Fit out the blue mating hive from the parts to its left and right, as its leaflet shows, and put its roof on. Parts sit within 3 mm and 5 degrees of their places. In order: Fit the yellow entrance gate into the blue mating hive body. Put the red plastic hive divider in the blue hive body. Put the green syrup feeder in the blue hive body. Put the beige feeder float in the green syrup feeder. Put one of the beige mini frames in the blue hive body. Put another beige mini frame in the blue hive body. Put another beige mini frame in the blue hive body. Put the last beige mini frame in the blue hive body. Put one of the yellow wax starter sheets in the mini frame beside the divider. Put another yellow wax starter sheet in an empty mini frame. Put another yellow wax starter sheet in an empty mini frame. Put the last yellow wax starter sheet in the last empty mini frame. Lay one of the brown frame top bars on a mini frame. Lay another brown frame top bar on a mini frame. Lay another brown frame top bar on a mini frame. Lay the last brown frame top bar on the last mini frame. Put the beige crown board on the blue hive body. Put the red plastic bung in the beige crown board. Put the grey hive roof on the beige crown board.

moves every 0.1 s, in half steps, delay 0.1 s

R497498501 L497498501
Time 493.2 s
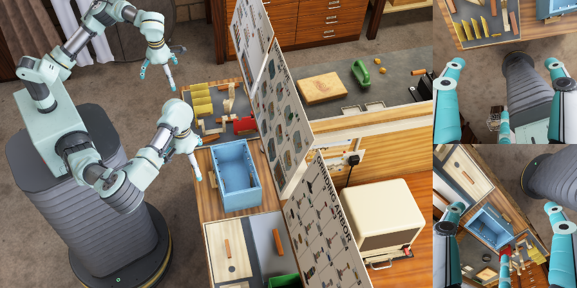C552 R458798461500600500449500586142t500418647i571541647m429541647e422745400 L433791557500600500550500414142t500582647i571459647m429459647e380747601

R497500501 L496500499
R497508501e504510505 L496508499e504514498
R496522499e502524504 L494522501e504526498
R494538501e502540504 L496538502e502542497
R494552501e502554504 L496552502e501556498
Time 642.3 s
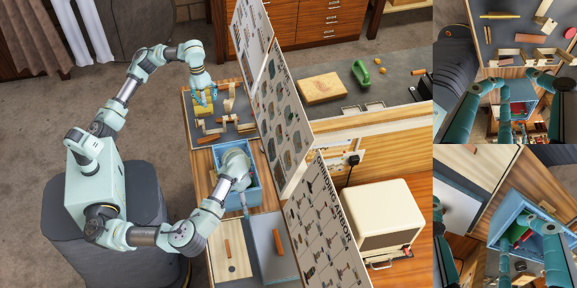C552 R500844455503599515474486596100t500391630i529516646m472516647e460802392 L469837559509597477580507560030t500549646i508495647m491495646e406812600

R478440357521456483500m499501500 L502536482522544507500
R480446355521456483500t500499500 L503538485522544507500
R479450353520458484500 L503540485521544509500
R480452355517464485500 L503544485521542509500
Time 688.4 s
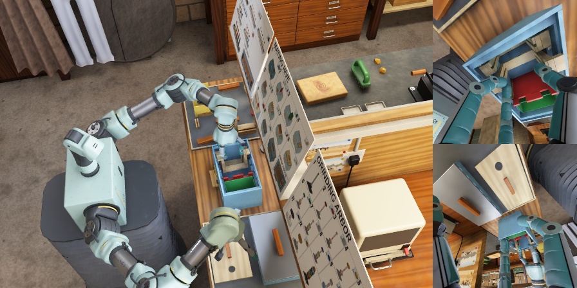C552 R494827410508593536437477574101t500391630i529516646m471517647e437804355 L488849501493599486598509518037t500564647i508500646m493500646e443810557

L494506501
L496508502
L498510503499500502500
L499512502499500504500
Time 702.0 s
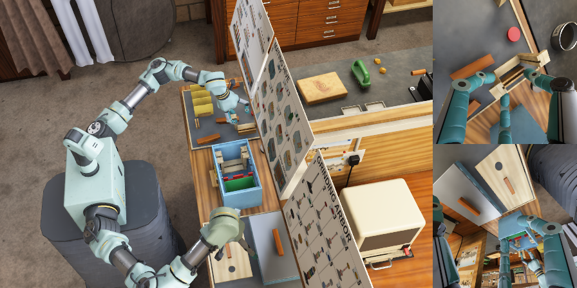C552 R494827410508593536437477574101t500391630i529516646m471517647e437804355 L501860560534594505593466515052t500545647i525486646m476486647e422819592

hold
Li492504501m509505500
hold
Li491505500
Li494503499m505503500
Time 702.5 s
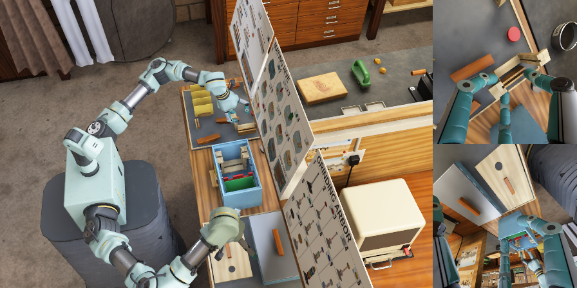C552 R494827410508593536437477574101t500391630i529516646m471517647e437804355 L501860560534594505593466515044t500545647i520489648m481489647e422820592

Li490505497m507503498
Li487505496m511504497
Li485505495m514504495
Li483504493m517504493
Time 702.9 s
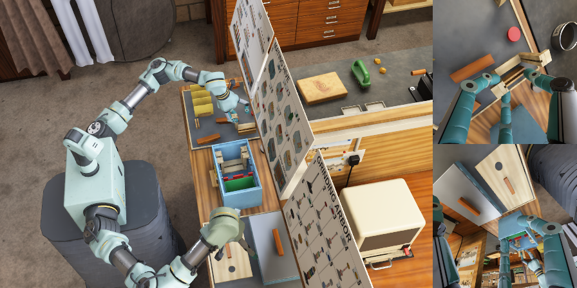C552 R494827410508593536437477574101t500391630i529516646m471517647e437804355 L501860560534594505593466515041t500546647i518492648m481492648e422820592

Li482502492m519502492
Li482499493m520500492
hold
hold
L497484501
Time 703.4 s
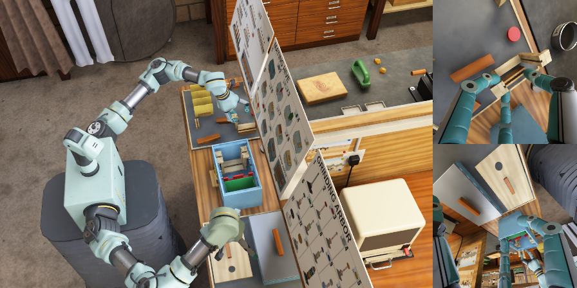C552 R494827410508593536437477574101t500391630i529516646m471517647e437804355 L501860560534594505593466515041t500545647i518491648m482491648e422820592

L493468500
L484450495
L471438486
L457438467
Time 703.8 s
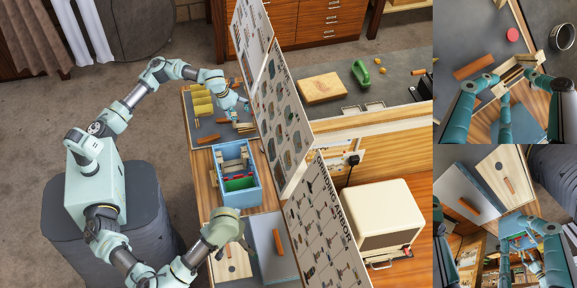C552 R494827410508593536437477574101t500391630i529516646m471517647e437804355 L500856560534594505593466515041t500545647i518491648m482491648e421818592

L444446447
L431462422
L425480403
L421500394
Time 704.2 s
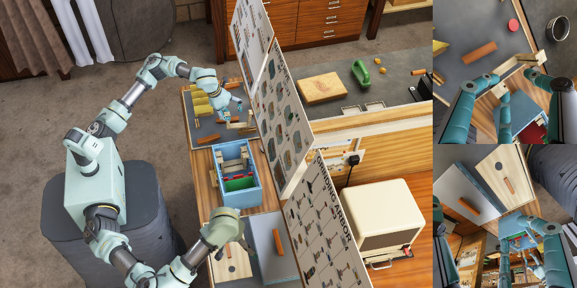C552 R494827410508593536437477574101t500391630i529516646m471517647e437804355 L492848552534594505593466515041t500545647i518491648m482491648e419812592

L422518392
L427534400
L435546413
L450548434
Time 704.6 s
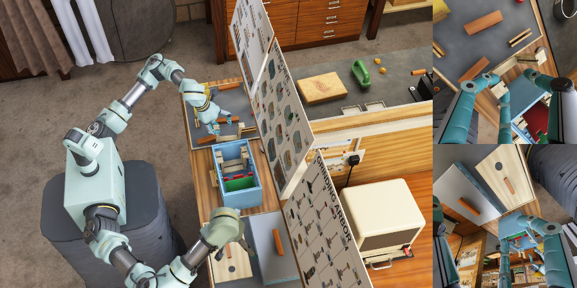C552 R494827410508593536437477574101t500391630i529516646m471517647e437804355 L481851536534594506593465515041t500545647i518491648m482491648e421811589

L466540457
L479526477
hold
hold
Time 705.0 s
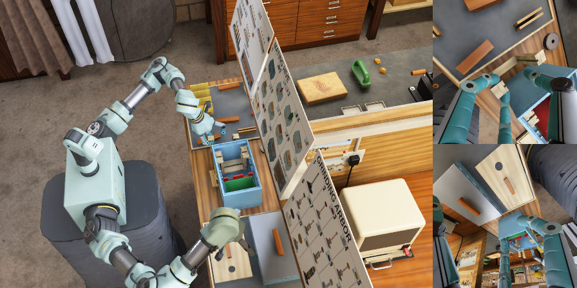C552 R494827410508593536437477574101t500391630i529516646m471517647e437804355 L476857529534594506593466515041t500545647i518491648m482491648e425814587

hold
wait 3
L496500502501500496500
L494504501501500491500
L492508502503498485500
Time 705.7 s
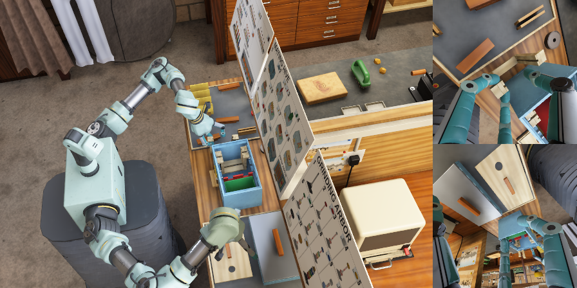C552 R494827410508593536437477574101t500391630i529516646m471517647e437804355 L475858529534594505593466515041t500545647i518491648m482491648e425814587

L490510501502498482500
L493514500501498484500
L494516501500498488500
hold
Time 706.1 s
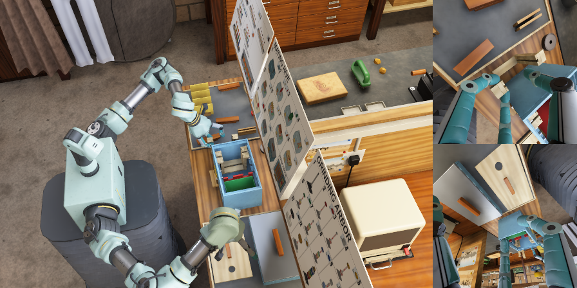C552 R494827410508593536437477574101t500391630i529516646m471517647e437804355 L475859529541591507590458515041t500545647i518491648m482491648e424816589

hold
L497502501
hold
hold
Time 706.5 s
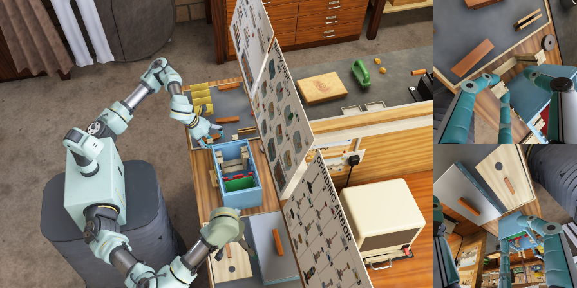C552 R494827410508593536437477574101t500391630i529516646m471517647e437804355 L475861529543590507588456516041t500545647i518491648m482491648e424817589

hold
hold
Li508495500m492495500
Li507496499m493496499
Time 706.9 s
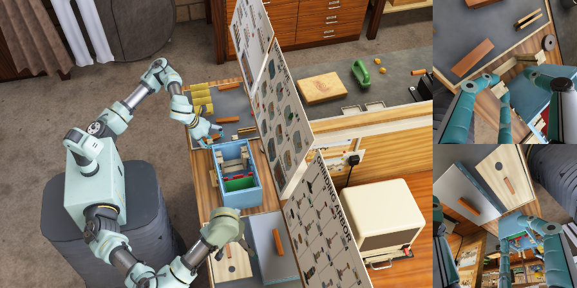C552 R494827410508593536437477574101t500391630i529516646m471517647e437804355 L475861529543590507588456516041t500545647i518491648m482491648e424817589

Li507496499
Li507497499m493497499
Li503498500m497498500
Li500499500m499499500
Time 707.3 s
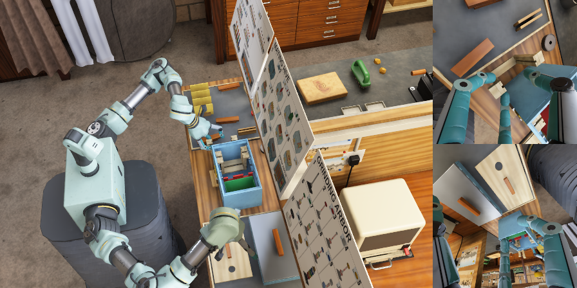C552 R494827410508593536437477574101t500391630i529516646m471517647e437804355 L475861529543590507588456516052t500545647i525486647m476486647e424817589

Li498500500m501500500
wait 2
L497486501
L497472501
L497452501
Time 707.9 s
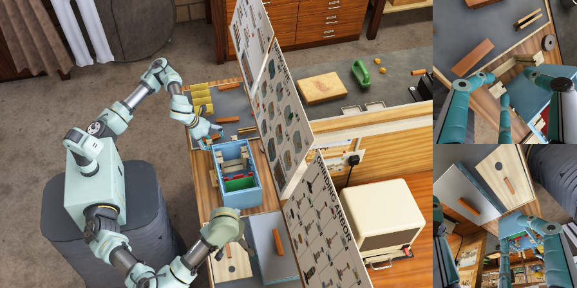C552 R494827410508593536437477574101t500391630i529516646m471517647e437804355 L475861529543590507588456516053t500545647i525486647m475486647e424817589

L499440502
L497442501
L497450501
L497468501
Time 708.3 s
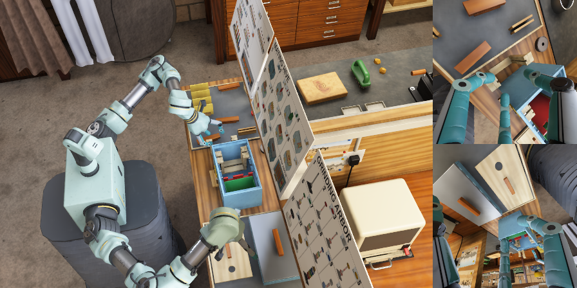C552 R494827410508593536437477574101t500391630i529516646m471517647e437804355 L475853529543590507588456516053t500546647i525486647m475486647e423813589

hold
hold
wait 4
Lt500505500i493504502m507504502
hold
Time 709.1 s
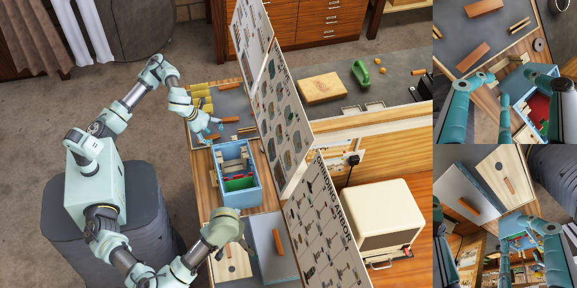C552 R494827410508593536437477574101t500391630i529516646m471517647e437804355 L475850529543590507588456516053t500546647i525486647m475486647e422810588

Li493504501m507504501
Li491506499m509505499
Li490506498m510506498
Lm509505498
